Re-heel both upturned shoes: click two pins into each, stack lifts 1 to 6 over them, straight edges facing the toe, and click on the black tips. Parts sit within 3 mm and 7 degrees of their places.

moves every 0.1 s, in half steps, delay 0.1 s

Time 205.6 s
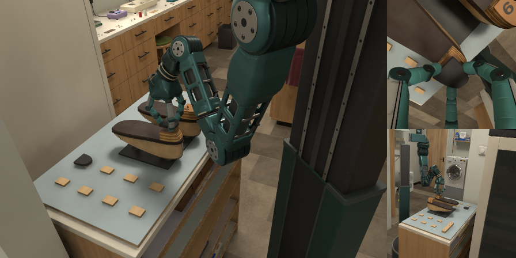C534 R475623443500600500596500473041t500473651i526515651m474515651e515612398

Ri463482476m537481476
R500502500i463482476m537481476
R498506500500498500500i463482477m537481477
R498510502500496500500i463482477m537481477
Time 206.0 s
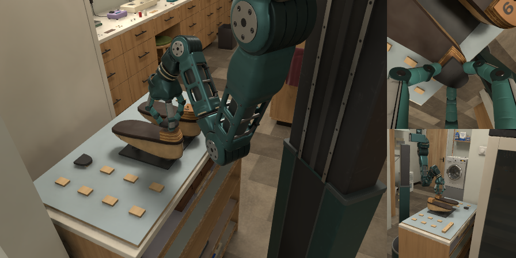C534 R475623443500600500596500474041t500473651i526515651m474515651e515612398

R498512502500496500500i463482477m537482477
R498510500i463482477m537482476
R500508500i463482477m537482476
R500510500i463482477m538482476
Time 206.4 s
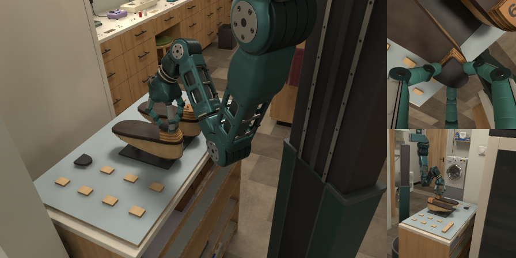C534 R475625443500600500597500476041t500473651i526515651m474515651e516612397

R500510500i463482477m537482477
R500506500i463482476m538482476
R500504500i463482477m538482477
Ri463482477m538482477
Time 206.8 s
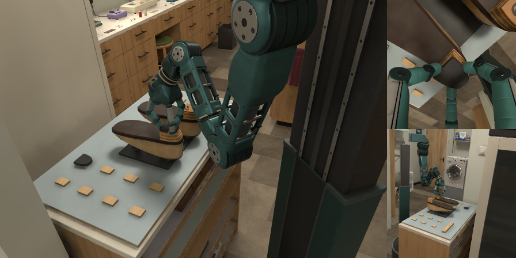C534 R475627443500600500597500476041t500473650i526515651m474515651e516613396

Ri463482477m538482477
Ri463483476m538482476
Ri463483476m538482476
R498510500i462483476m538482476
R498514500i463483477m538482476
R500518500500498500500t500524488i463483477m538482476
R498522500i463483477m538483477
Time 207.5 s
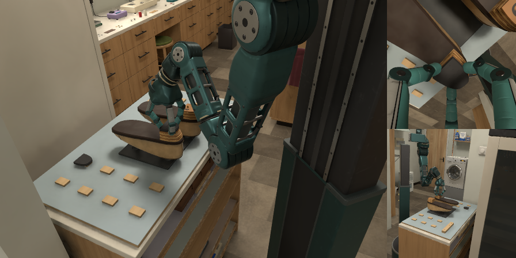C534 R475627443500600501597500476041t500473650i525515651m474515651e516613395

R498528500t500526487i465480478m535480478
R500530500
R500530500
hold
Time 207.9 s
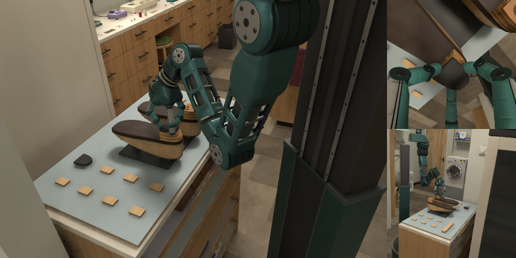C534 R475628443499600502597501476041t500473650i526515650m474515650e517613395

hold
R500510500
R500496500
R500496500
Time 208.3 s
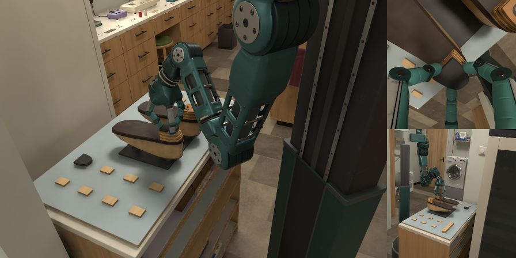C534 R475627443500600501597500476041t500473650i526515651m474515650e516613395

R500496500
hold
hold
R500506500t500528485i461478473m539477473
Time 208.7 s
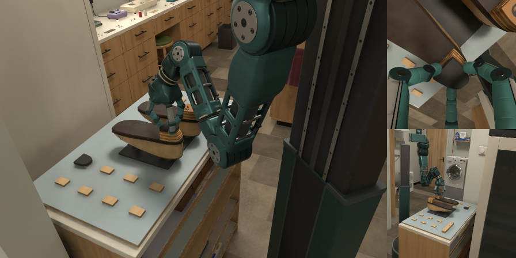C534 R475626443500600500597500476041t500474650i526515651m474515651e516613396

R498512500t500531483i458476469m542476469
R500514500t500531482i458476468m542476468
R500516500m543475468
R500522500498500500500i458476468
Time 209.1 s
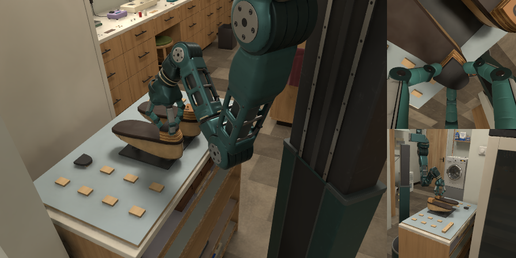C534 R475627443500600501597501476040t500474650i525515650m474515650e516613395

R500526500
R500530500
R500534500
R500536500i458476469m542476469
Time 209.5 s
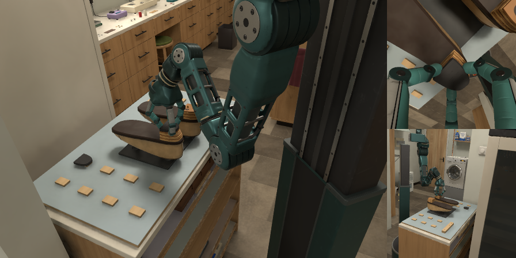C534 R475628443499600501597501476040t500474649i525515650m474515650e517613395

hold
R500534500
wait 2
R500512500
R500496500
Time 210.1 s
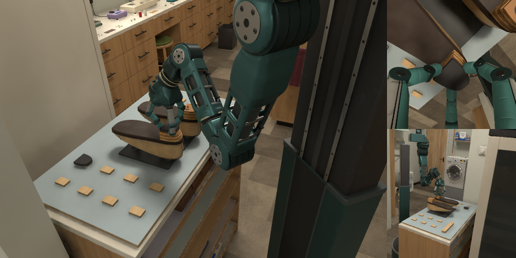C534 R475628443499600501597501476040t500474649i525515650m474515649e517613395

R500494500
R500494498
hold
hold
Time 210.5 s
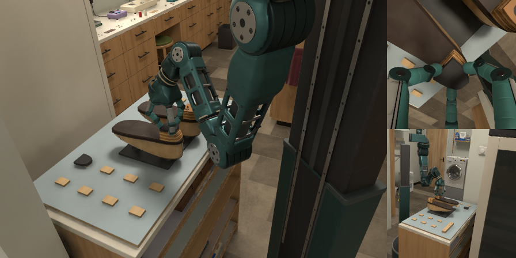C534 R475627443501600500597499476040t500474649i525515650m474515650e516613396

Rt500524488i466480479m534480479
R500498500t500509497i487493495m513492495
Rt500499500i500500501m500500501
Rt500499500i501500500m499500500
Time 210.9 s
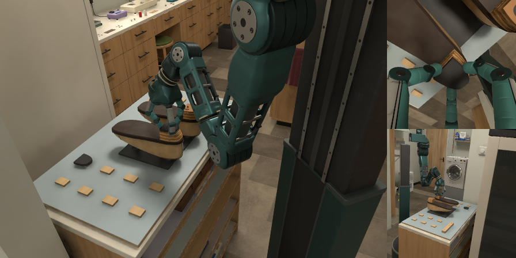C534 R475627443500600500597500476041t500474650i526515651m473515651e516613395

Rt500499500i501500500m499501500
R500500500t500499499i501500499m499501499
R500498500t500494500i504502500m496502500
R500492500t500491501i506503500m494503500
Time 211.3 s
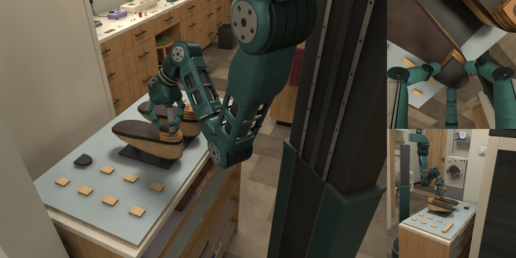C534 R475627443500600500597500476047t500471650i528516651m471517651e516613396

R498476498t500492502i505503501m495503501
R492460499t500495502m498501501
R464454501500502500500
R433456500t500499501
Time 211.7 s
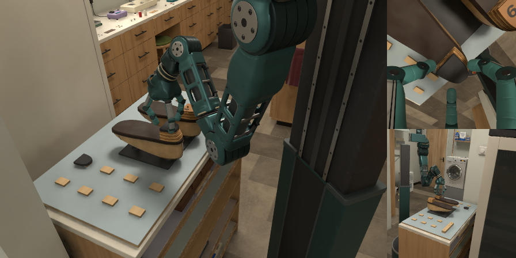C534 R474622443500600500597500476060t500462652i533519652m466520652e514612399

R407470500
R395486501500502500500
R391496500500504500500m499500500
R389500498
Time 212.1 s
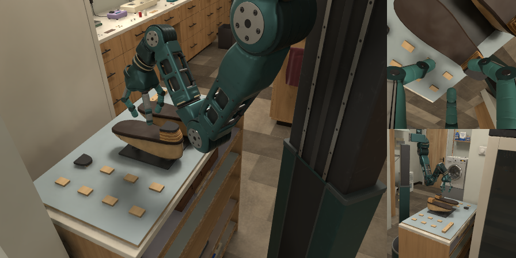C534 R456616443500600500597500475061t500461653i534519652m467519652e502606405

R389500500
R391502500500502502500
R391508500
R393518500502504502500
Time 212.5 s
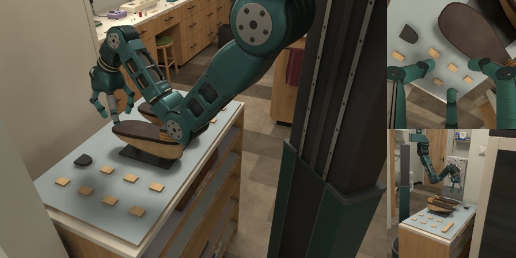C534 R433615443501600499596499473061t500461653i534519652m466520652e489599406

R399536501
R407552500502502502500
R421572500502502502500
R437588503
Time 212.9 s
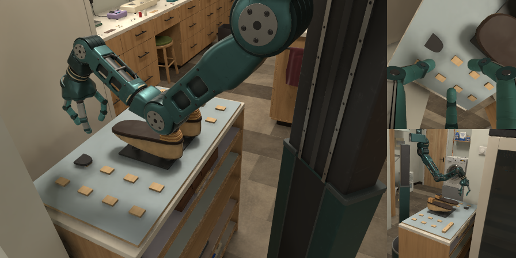C534 R411622444501600500596499472061t500461653i534519652m466520652e478592406

R457596502500502502500
R471594502500504502500
R486586502
R493572503
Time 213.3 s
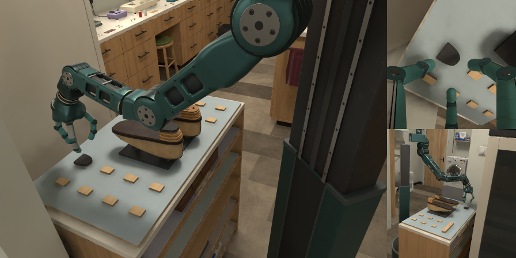C534 R401641444501600499595499470061t500461653i534519652m466520652e474588405

R498552502
R500534500
R502518500
R502508500
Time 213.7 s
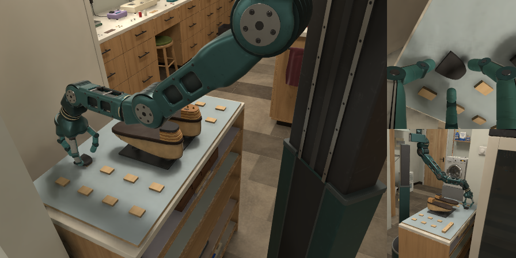C534 R400652444500600500595499470061t500461653i534519652m466520652e473587406

hold
hold
R500514500t500503500i498499500m502499500
R502526500t500509500i493496500m507496500
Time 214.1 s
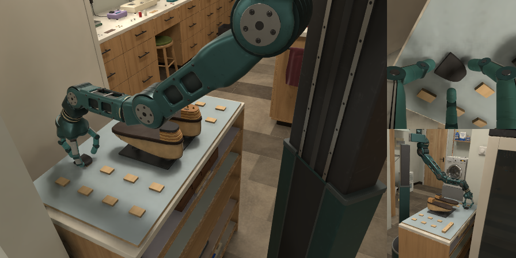C534 R400653444500600500595500470061t500461653i534519652m466520652e473587406

R500520500t500512500i490494500m510494500
Rt500512500i490494500m510494500
R500500500t500505500i496498500m505497500
Rt500506497i492496497m508496497
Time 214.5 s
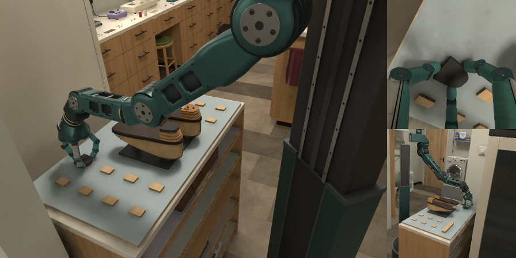C534 R400657444500600500595500470044t500471653i527516653m473516653e473587406

Rt500518491i477487488m523487488
R500498500t500529484i465480477m535480477
R500480500t500530483i462478474m538478474
R502458500t500528485
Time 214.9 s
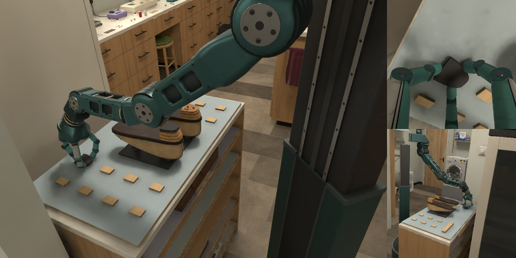C534 R400657444500600500595500470041t500474651i526515652m474515652e473587406

R508432503t500527486m537479475
R516412504500502500500
R529404510m538479475
R546408515
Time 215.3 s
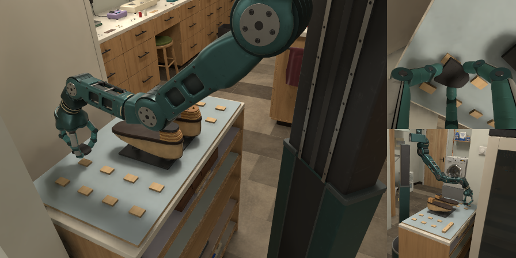C534 R401644444500600500595500469040t500475651i526515652m474515652e475589405

R566420522500502500500
R581436528
R594456532500502498500i462479475m538480475
R600472533t500526487i462479475m538480475
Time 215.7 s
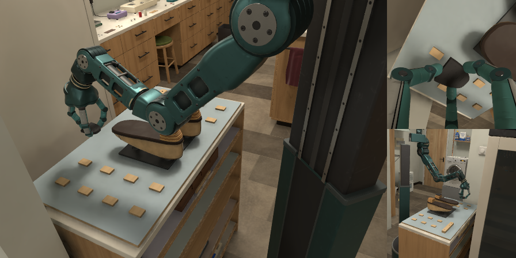C534 R414627449499600500595501468040t500475651i526515652m474515652e482594407

R604488534i462479475m538480475
R604496536498502498500i462480474m538480475
R604500536i462480474m538480475
R604500536i462480474m538480475
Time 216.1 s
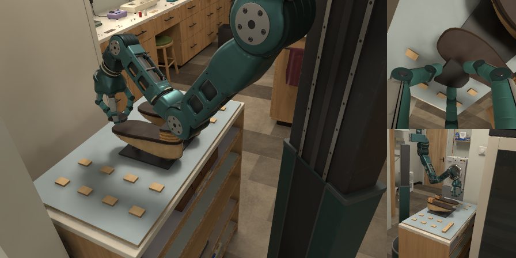C534 R436623455499600500594501466040t500475651i526515652m474515652e493600409

R604502536i462480474m538480474
R604502534500502500500i462480474m539480474
R604500534i462480474m539481474
R604500534500502498500i461480474m539481474
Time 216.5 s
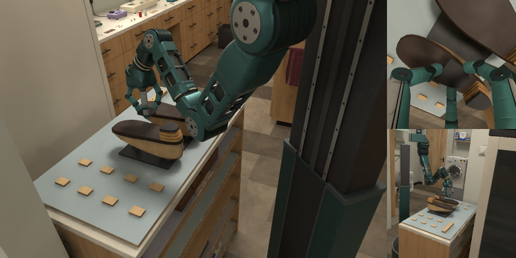C534 R455623462499600500594501466040t500475651i526515652m474515652e504604411

R600500533i461480474m539481474
R592500532498502498500i461481474m539481474
R579500528i461481474m539481474
R564500522500502500500i461481474m539481474
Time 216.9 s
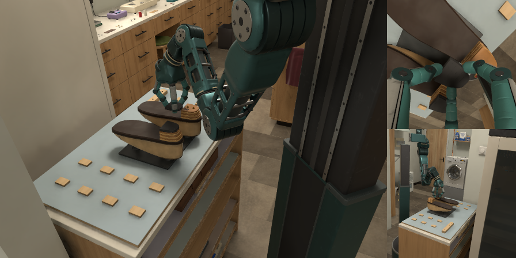C534 R479623469500600500593500465040t500475651i526515652m474515652e514605414

R546500515i461481474m539481474
R531500511i461481474m539481474
R516500504i461481474m539481474
R504498501500500498500i461481474m539482474
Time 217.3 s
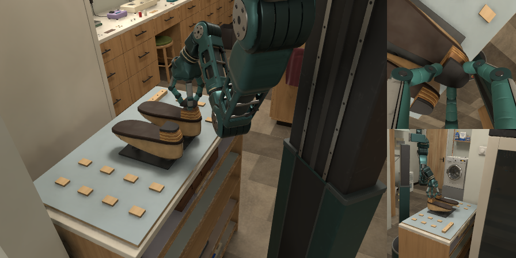C534 R490623473499600500593501464040t500475651i526515652m474515652e519605415

Ri461481474m539482474
Ri461481474m539482474
R498502500t500525488i461481474m539482474
R496506501i461481474m540482474
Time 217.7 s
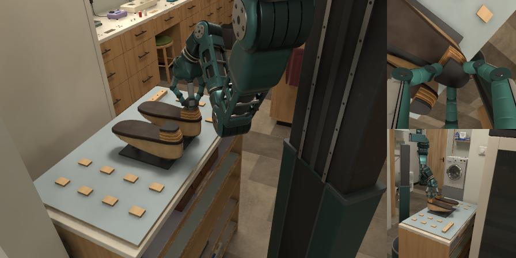C534 R491623473500600500593500464040t500475651i526515652m474515652e519605415

R493510503i460481474m540482474
R495510503i460481474m540482474
R498510502i460481474m540482474
R500510500i460481474m540482474
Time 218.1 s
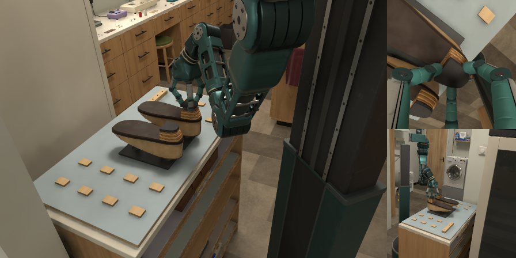C534 R490625474500600500593500464040t500475651i526515652m474515652e519605415

R500510498i460481473m540482474
R500508498i460481473m540482474
R500508500i460481473m540482473
Ri460482473m540482473
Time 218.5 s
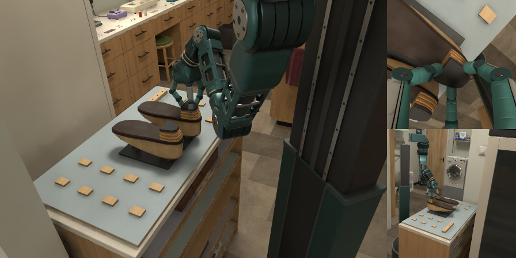C534 R490626474500600500593500464040t500475651i526515652m474515652e519606414

Rt500525488i461482474m540483474
Ri461482475m539483475
Ri461482474m539483474
R500504500t500528485i457479468m543480469
R500510500500498502500t500531483i454478464m546478465
R498516500i454478463m546478464
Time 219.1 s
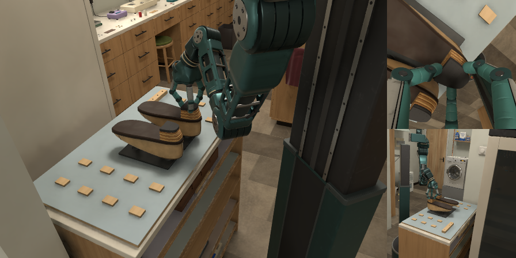C534 R490627474500600500593500464040t500475651i525515651m474515651e519606414

R498522500t500531483i454478464m546478464
R498526500i455478465m546479465
R498532500t500534479i457475467m543475467
R498536500
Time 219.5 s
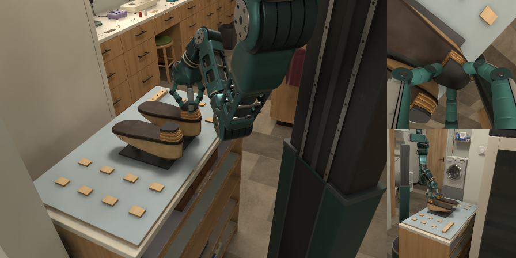C534 R490627474499600501593501464039t500475651i525515651m474515650e519606414

R500536500
hold
hold
R500514500
R500496500
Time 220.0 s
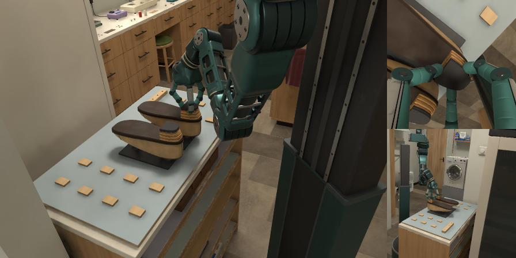C534 R490628474499600501593501464039t500476650i526515650m474515650e519606413

R500494500
R500496498
hold
hold
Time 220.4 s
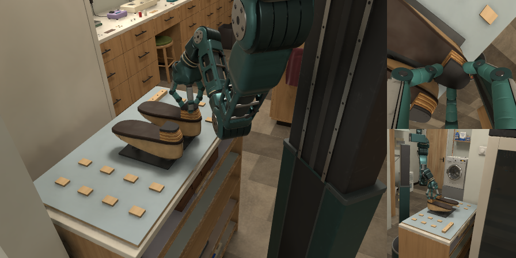C534 R490627474500600500593500464039t500476650i526515651m474515651e519606414

Rt500518492i475486488m525485488
R500498498t500501500i499500500m501500500
Rt500499500i501500500m499500500
R500500500t500499500
Rt500499499i500500499m499501499
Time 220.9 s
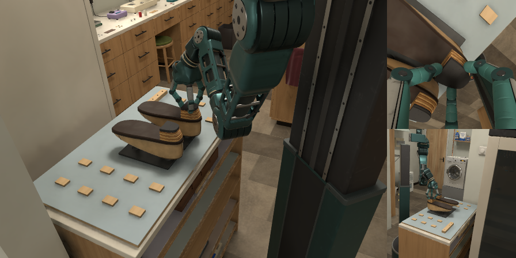C534 R490627474500600500593500464043t500474651i528516652m472516652e519606414

R500500500t500498500i501500500m499501500
R500498500t500488500i507504500m492504500
R500492498t500482502i514508501m487508501
R500478498t500480502i515509501m485509501
R500462498t500487501m491505501
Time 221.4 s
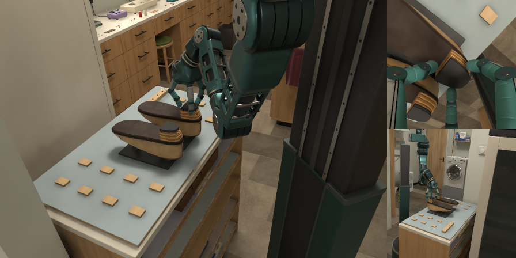C534 R490626474500600500593500464061t500463651i534520652m466520652e519606414

R503442492i505503500
R509428481m499501500
R516434460507504507500t500499500
R525448443514506514500
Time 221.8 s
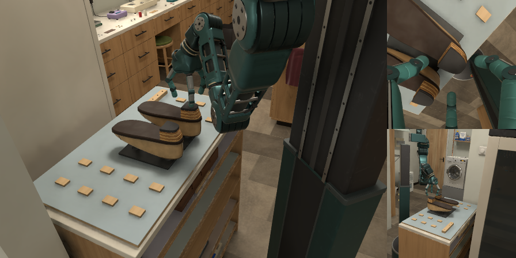C534 R491615472499600500593501464084t500450652i544525653m457525653e518603419

R525464439515506518500
R522474447512506516500
R516484462506504511500
R509492477503502507500
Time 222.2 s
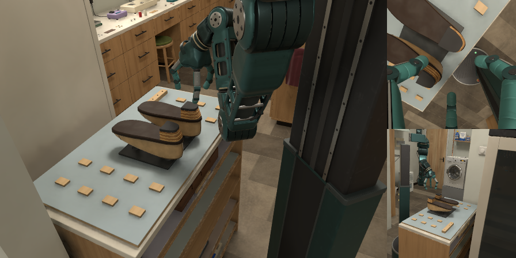C534 R495606460488599512591515461085t500449653i544526652m456525652e523607412

R504496488
R503500496500500502500
hold
R500500500
